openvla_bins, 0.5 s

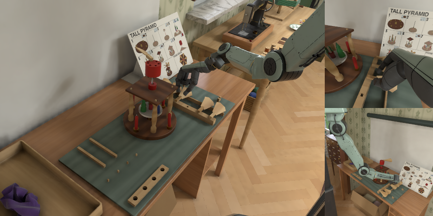R 93 -82 1304, -36 90 22, -77 -43 48, 8, tips 19 37 148, 21 76 150, 8 52 90, -13 49 79. Base. Camera 821, 8 -78 -62

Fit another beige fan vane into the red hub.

119 148 135 123 129 129 4 128 131 128 129 125 127 128 128 127 128 128 128 128 128 128
